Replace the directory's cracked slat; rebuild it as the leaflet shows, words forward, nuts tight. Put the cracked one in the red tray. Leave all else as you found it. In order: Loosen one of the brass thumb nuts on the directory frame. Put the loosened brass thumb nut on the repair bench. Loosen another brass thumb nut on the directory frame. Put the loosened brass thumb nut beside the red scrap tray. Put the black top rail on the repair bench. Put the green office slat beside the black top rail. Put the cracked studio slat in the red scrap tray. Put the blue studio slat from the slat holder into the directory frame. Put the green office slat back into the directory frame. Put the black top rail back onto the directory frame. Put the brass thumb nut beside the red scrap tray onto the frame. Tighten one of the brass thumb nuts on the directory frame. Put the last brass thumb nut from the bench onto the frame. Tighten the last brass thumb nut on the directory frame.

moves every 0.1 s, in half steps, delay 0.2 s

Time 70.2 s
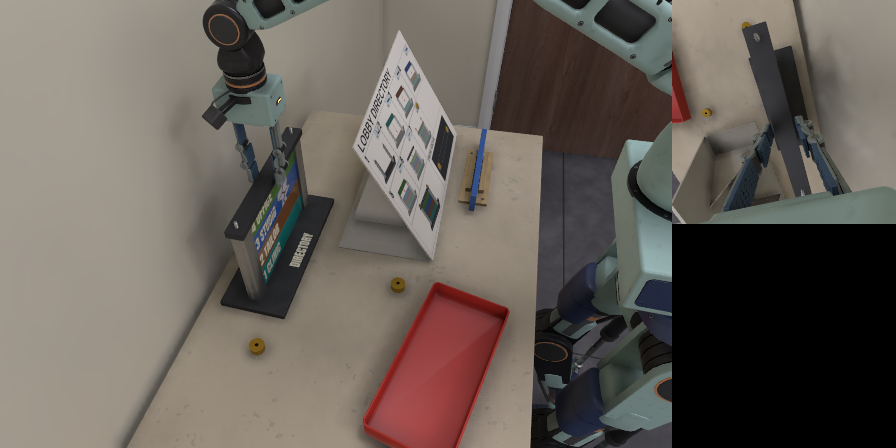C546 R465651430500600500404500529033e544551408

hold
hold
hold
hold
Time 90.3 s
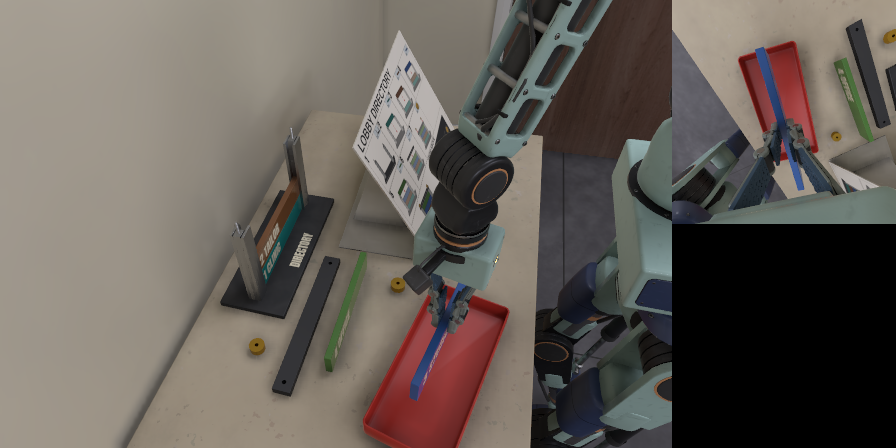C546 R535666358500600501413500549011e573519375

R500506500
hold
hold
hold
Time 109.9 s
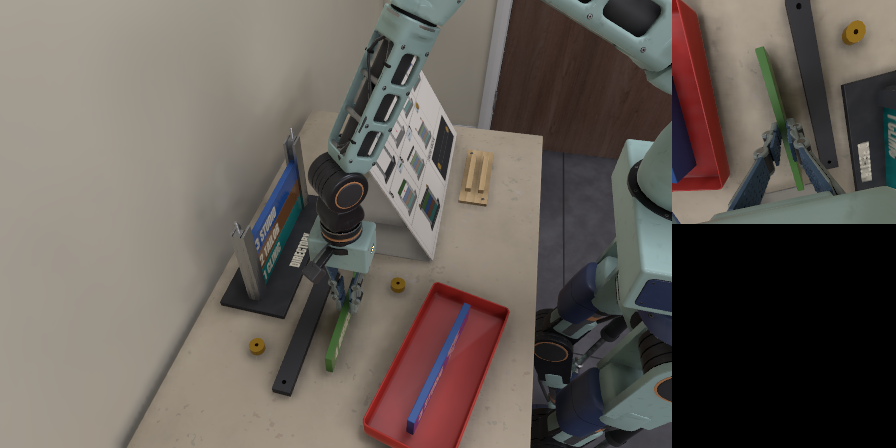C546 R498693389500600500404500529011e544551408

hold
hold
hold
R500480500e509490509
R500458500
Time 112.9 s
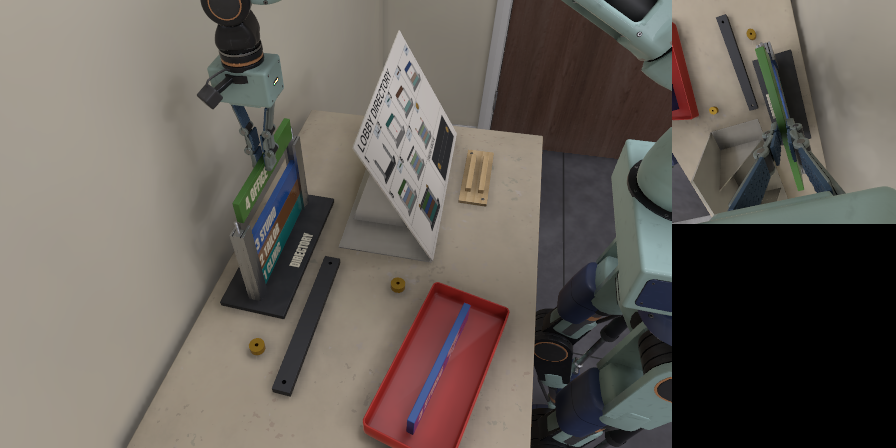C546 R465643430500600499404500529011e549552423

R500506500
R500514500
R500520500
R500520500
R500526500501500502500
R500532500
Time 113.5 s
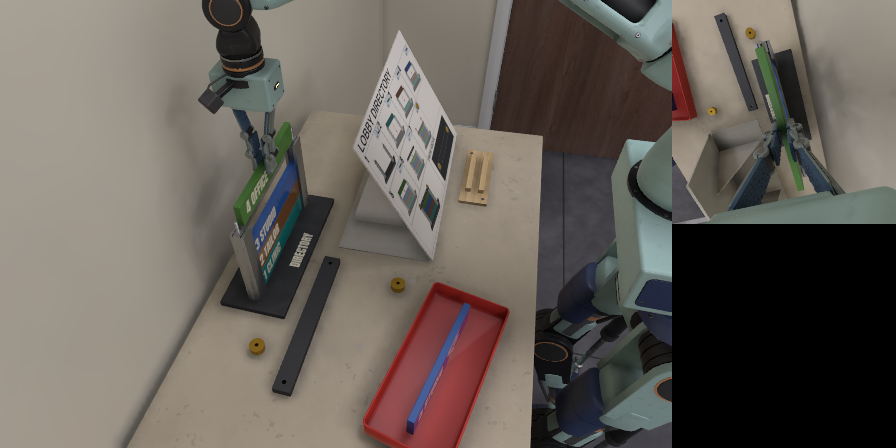C546 R465645430500600499404500529011e549553423

R502536499
R500534500
R500530500
R500522500
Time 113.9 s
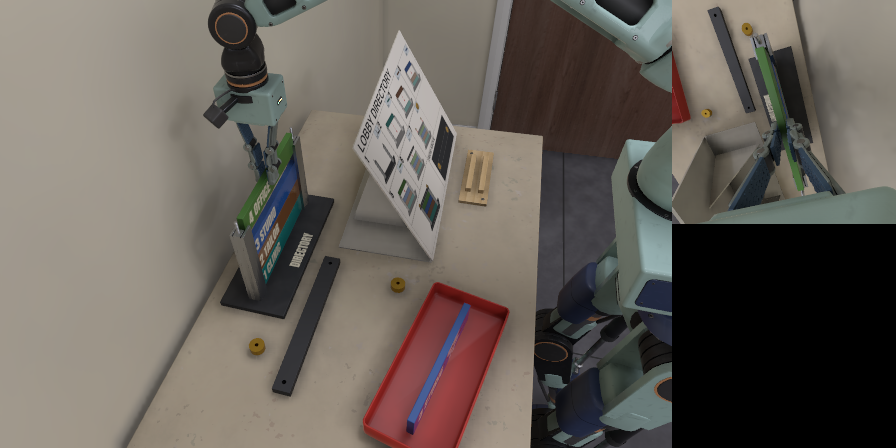C546 R465652430500600500404500529011e548555424

R502512499
hold
hold
R502502499
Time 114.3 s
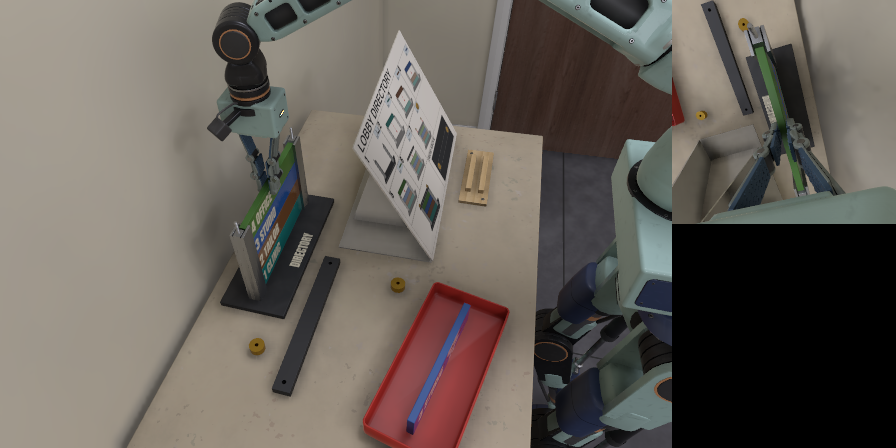C546 R465657430499600500404499529011e547557424

R500506500
R500508500
R500500500
hold
hold
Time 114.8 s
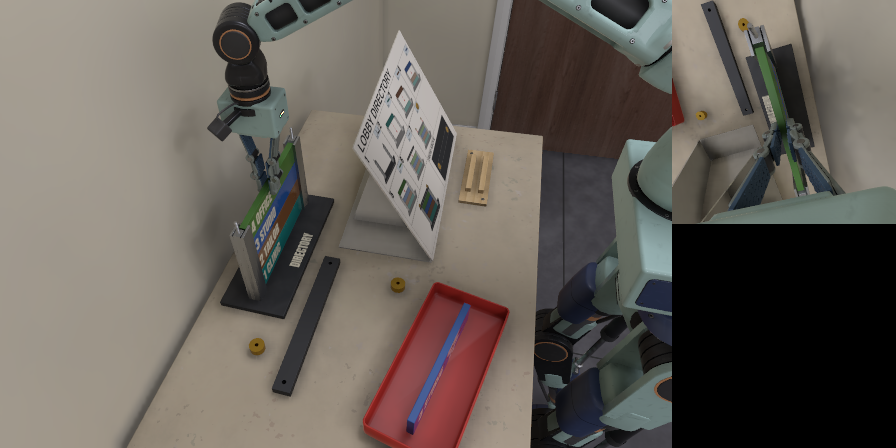C546 R465657430499600500404499529011e547557424

hold
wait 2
R500500500502500499521
hold
hold
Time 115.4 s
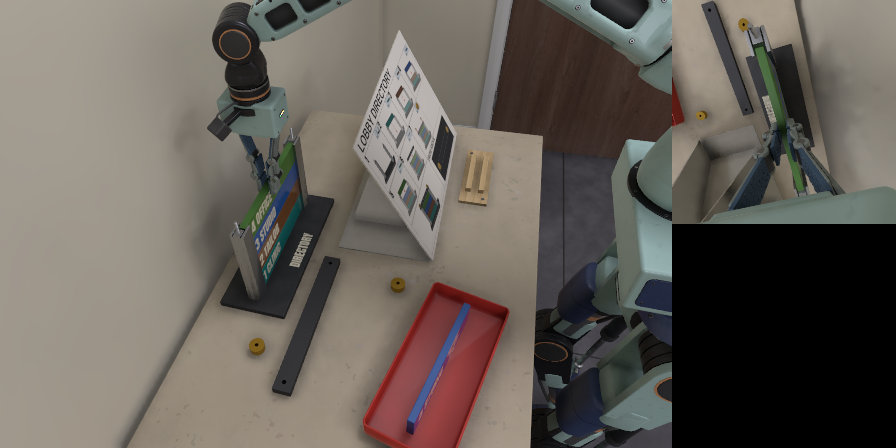C546 R465657430499600500404500529011e547557424

hold
hold
hold
R500480500
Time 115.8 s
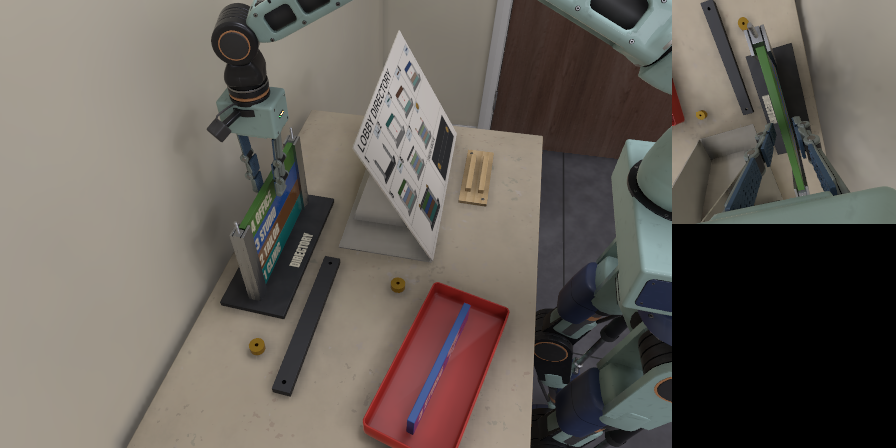C546 R465657430500600500404500529032e547557424

R502460499
R503448494
R505450484500500500503
R513464458
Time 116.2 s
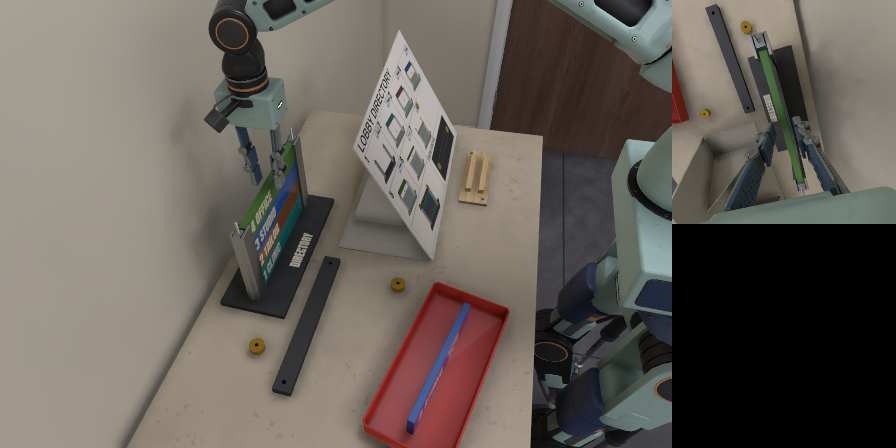C546 R465651430500600501404500529032e548555423

R522480433499500498507
R528496414
R532512405500500500504
R533526404
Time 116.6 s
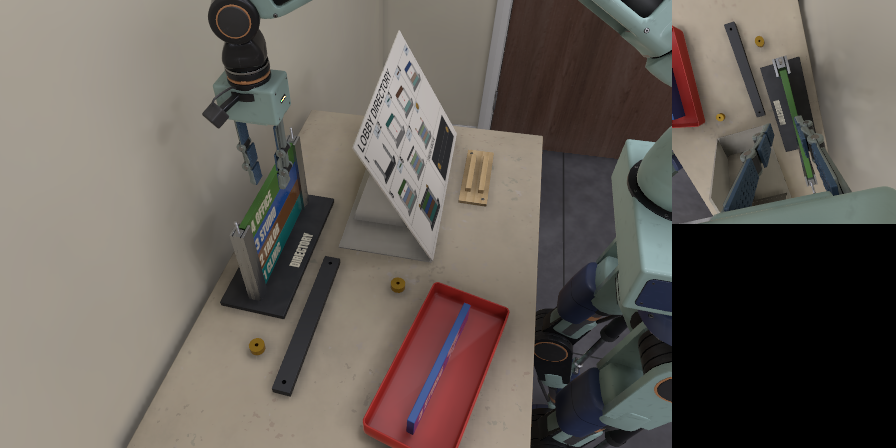C546 R469645419500600500404500529039e551548420

R532538409499500498504
R528554418
R525570429497498499504
R521582443
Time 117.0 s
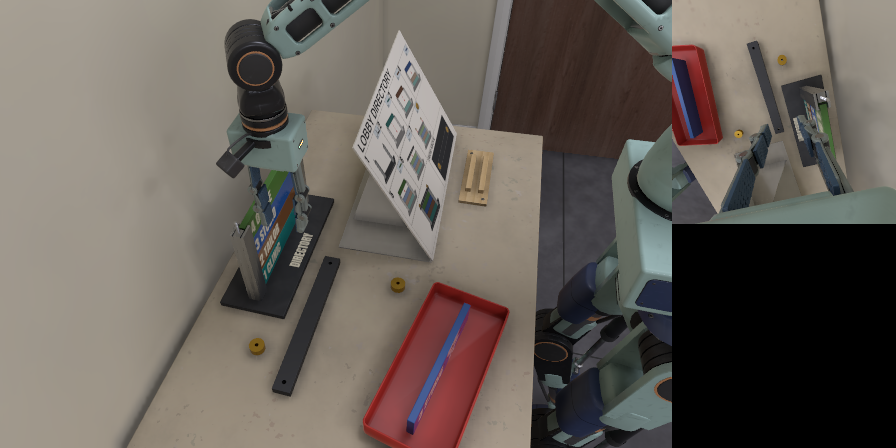C546 R475651399500600501404500529047e552542412

R516588459
R511594471
R505588484
R502568492
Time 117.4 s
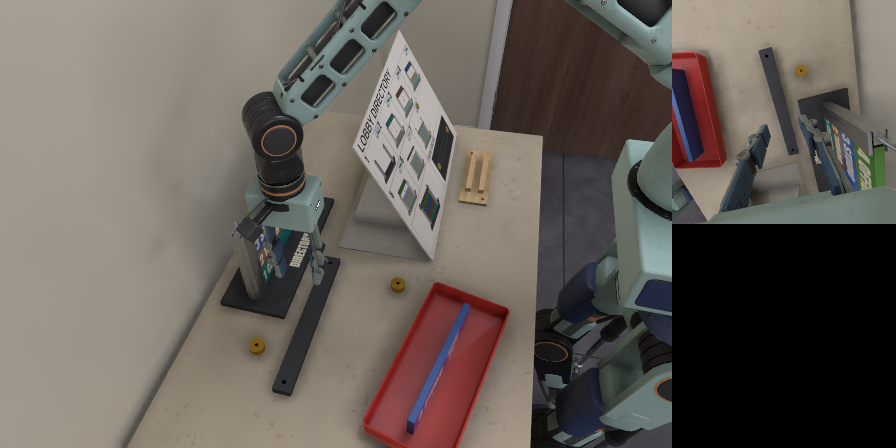C546 R479670387500600500404500528052e547546407

R501544497501500502503
R499520498
hold
hold
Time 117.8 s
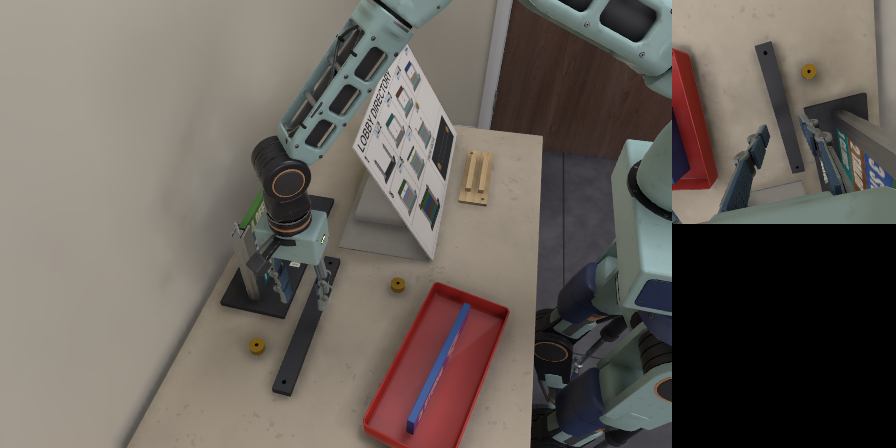C546 R480683386500600500404500528055e541554405

hold
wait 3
R501514502499502498497
R502530503499502498495
R502542503
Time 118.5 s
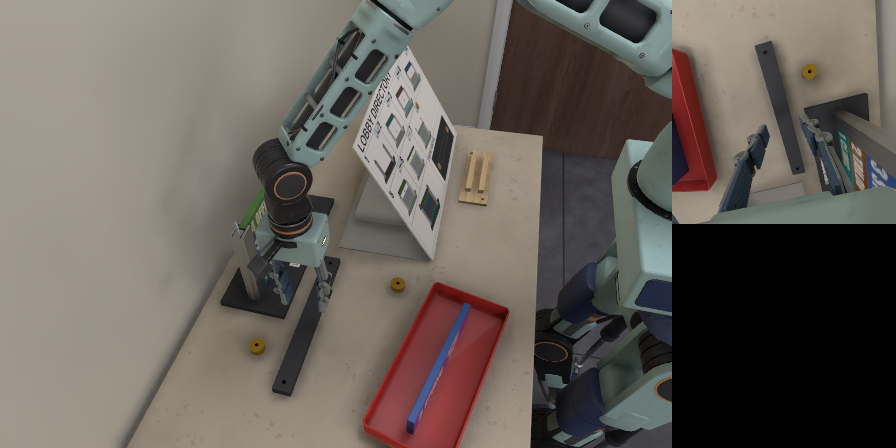C546 R480684386500600500404500528055e541555405

R502544503
R501540502e490526506
R500534500
R500528500
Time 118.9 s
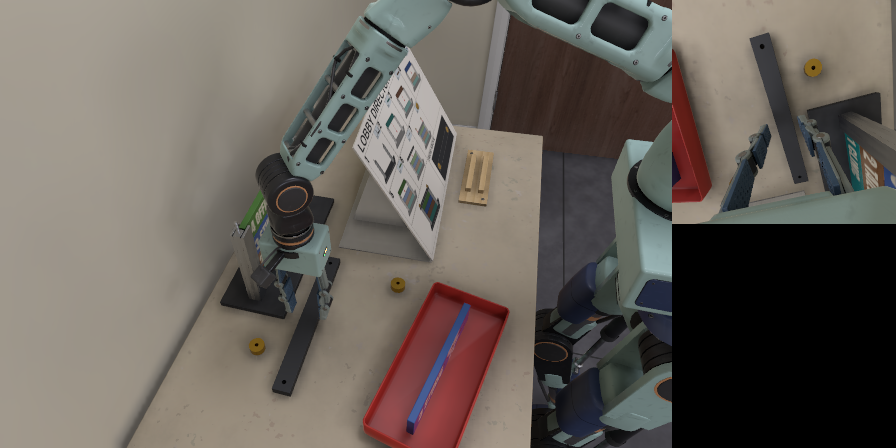C546 R480692387501600500404501529050e538560405

R500522500
R500512500
hold
hold
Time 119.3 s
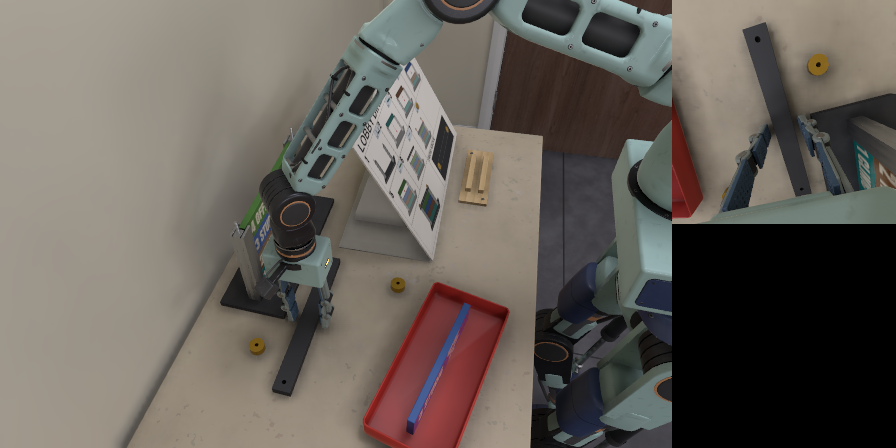C546 R480698387501600500404501529050e536565406

R500498500499500503460
R500500500500500500460
R500500500500500500460
R501500497500500500460
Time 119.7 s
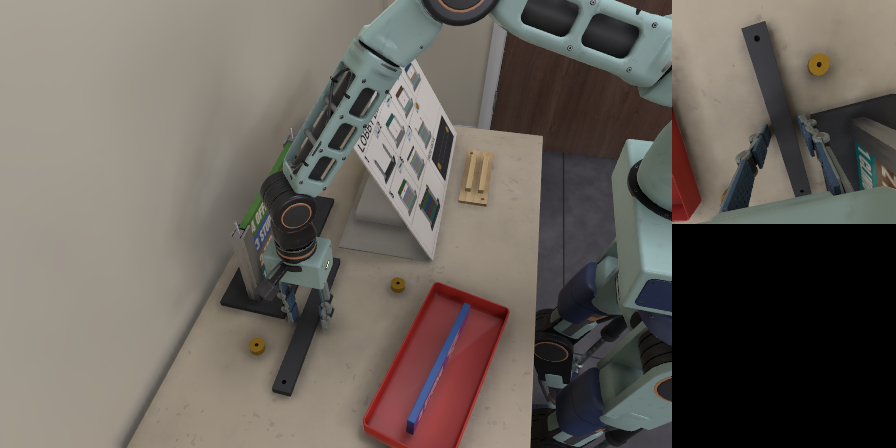C546 R480699387500600500404500529049e537565406

R500500500500500500468
hold
hold
hold
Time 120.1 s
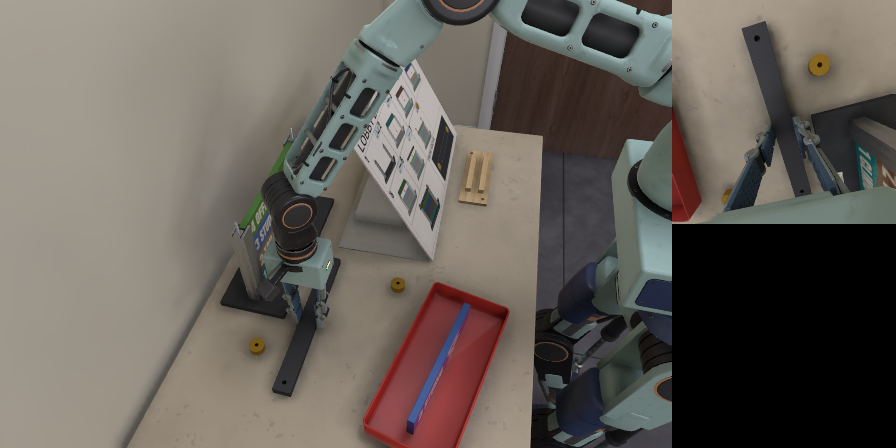C546 R480699386500600500404500529031e536565406

R500480500
R500458500
R499430503
R498410505
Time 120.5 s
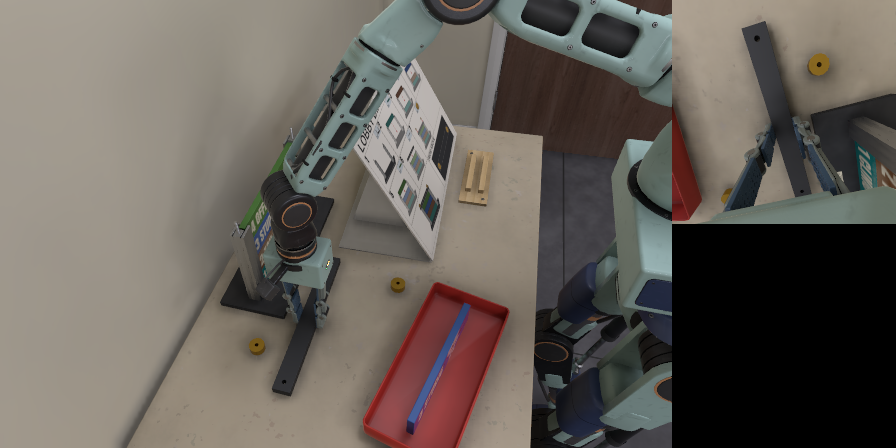C546 R480697387500600500404500529031e537564406

R496398509
R494398515
R492400523
R489402529
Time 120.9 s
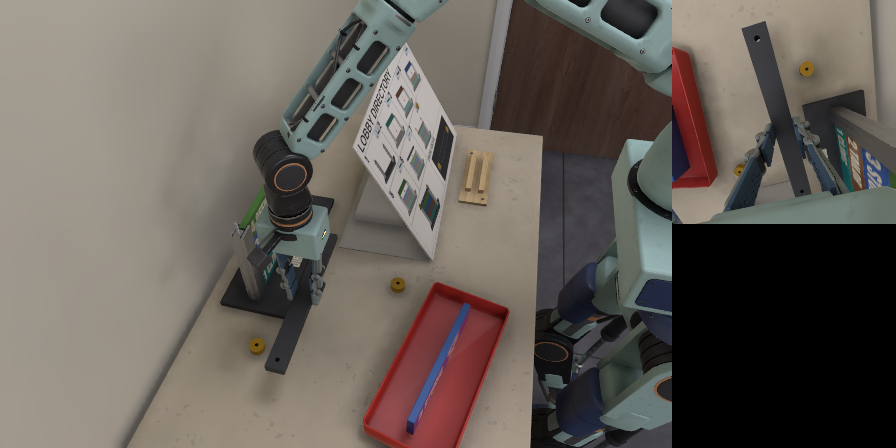C546 R480679388499600500404499529031e543552407

R487408542
R481412552
R476424564
R473438575
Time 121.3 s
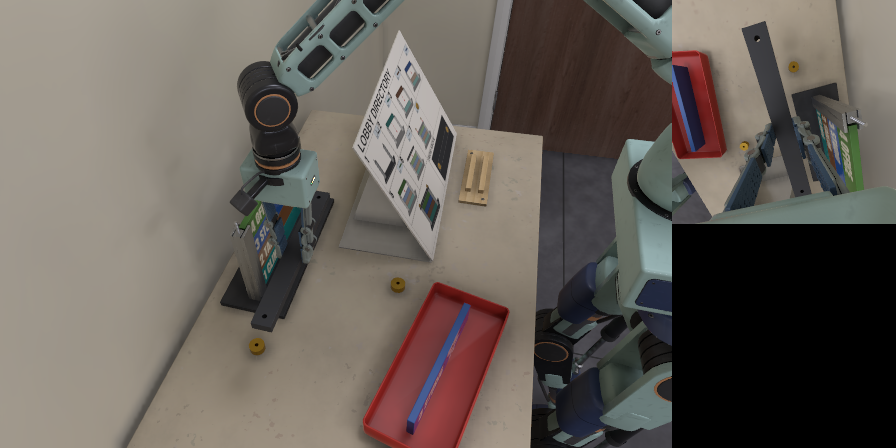C546 R478657394500600500404500529031e551542410

R468454586
R467468594
R469484593
R471494584
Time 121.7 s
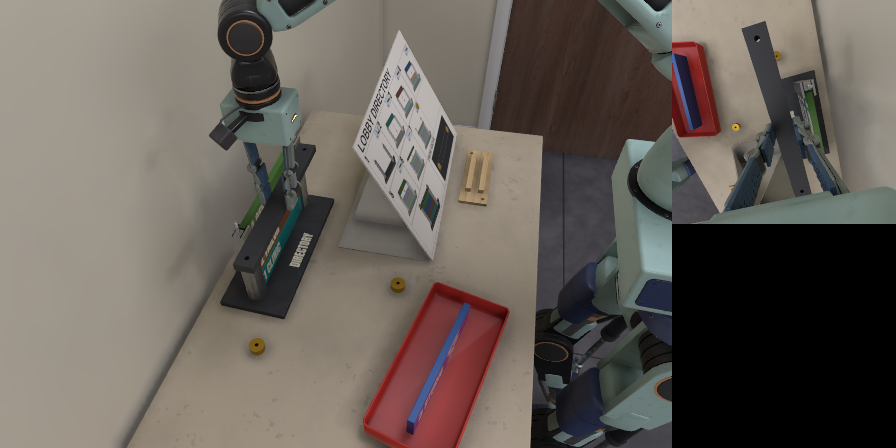C546 R472643410500600499404500529031e553542416

R478502563
R486508540
R492508518
hold
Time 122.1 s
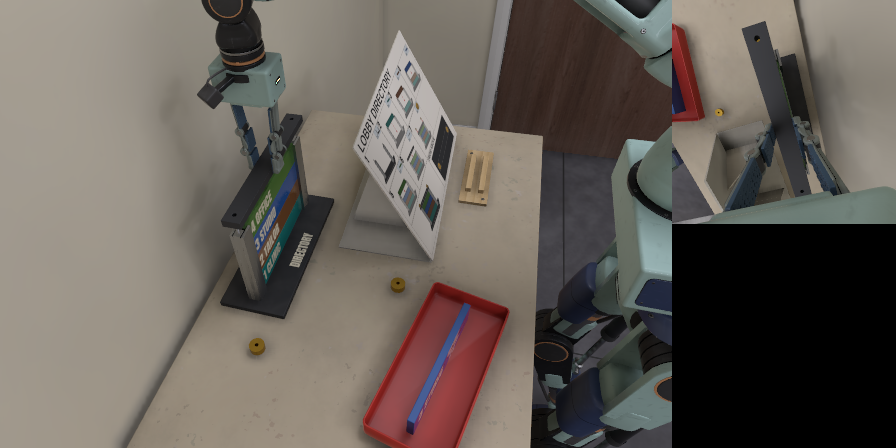C546 R466641428501600499404501529031e550550422

hold
hold
hold
hold
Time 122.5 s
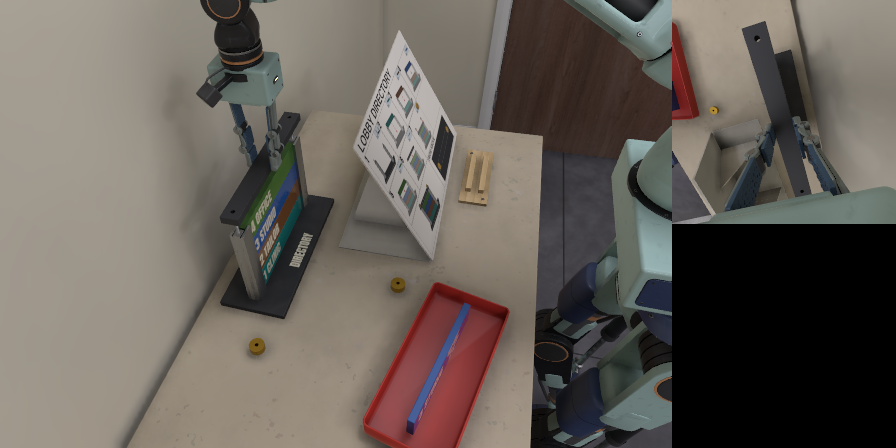C546 R465642430500600499404500529031e549551422

hold
R501506502
R499512503
R499516503
R500516500
R502518499
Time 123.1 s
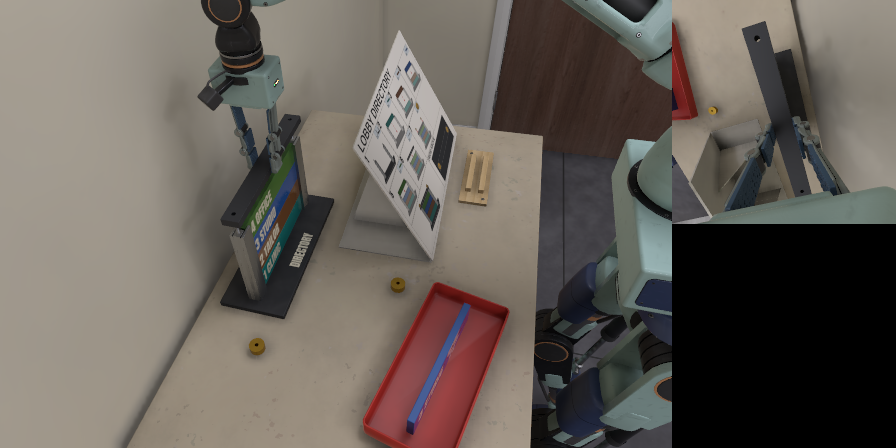C546 R465644431500600499404500529031e549552422

R500522500501500502500
R500526500
R502526499
R500516500
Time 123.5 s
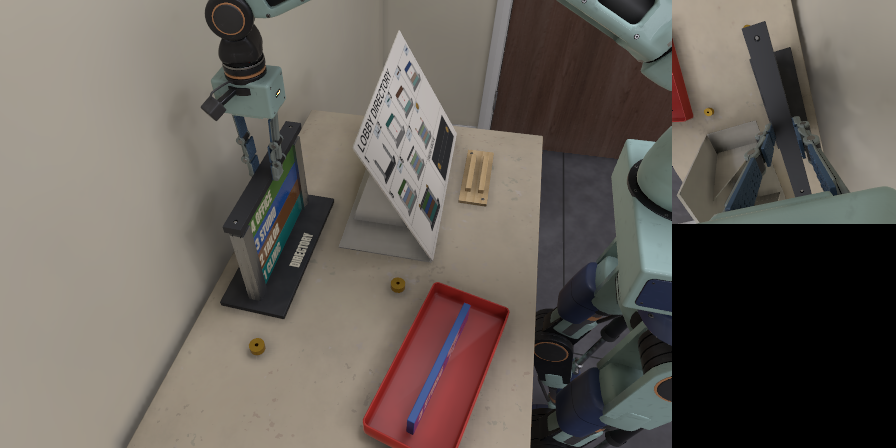C546 R465649431500600500404500529031e548553423

hold
hold
R500500500
hold
hold
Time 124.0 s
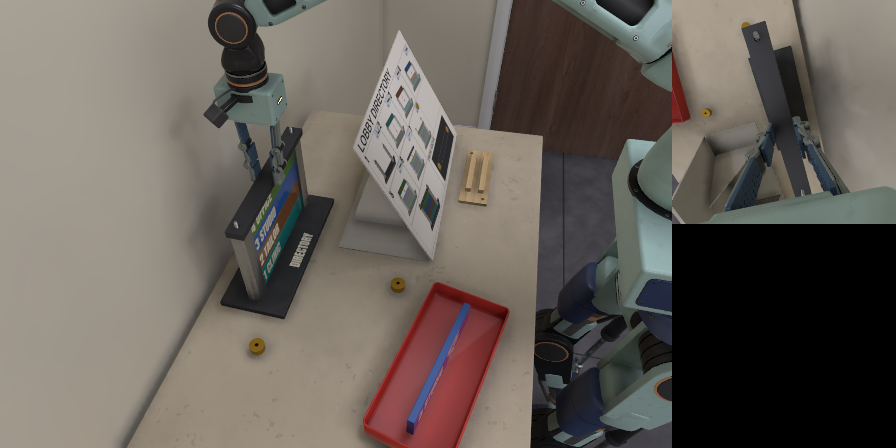C546 R465651431500600500404500529031e548554423

hold
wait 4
R500500500500500500519
hold
hold
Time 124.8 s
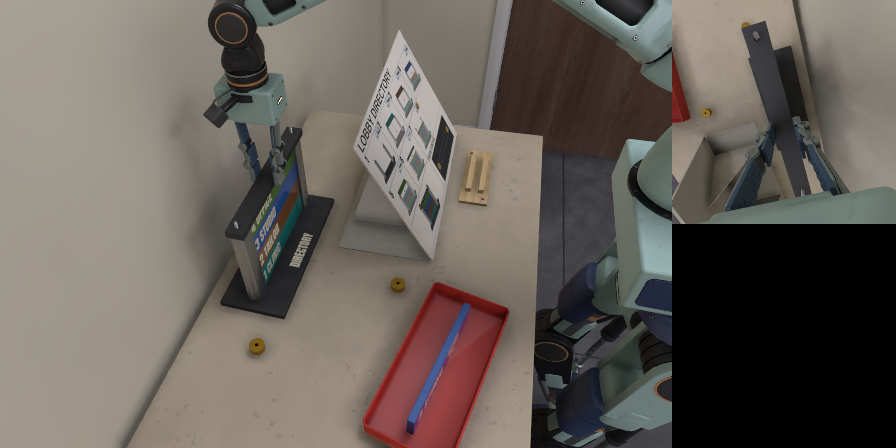C546 R465651431500600500404500529031e548554423

hold
hold
hold
R500482500
R502464499
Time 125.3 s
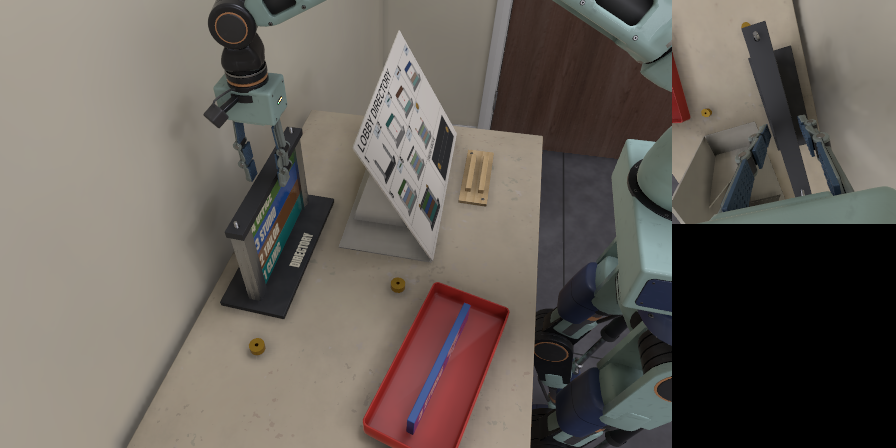C546 R465651431500600500404500529050e548554423

R513454495
R529456486
R555470472
R581486460499502498500
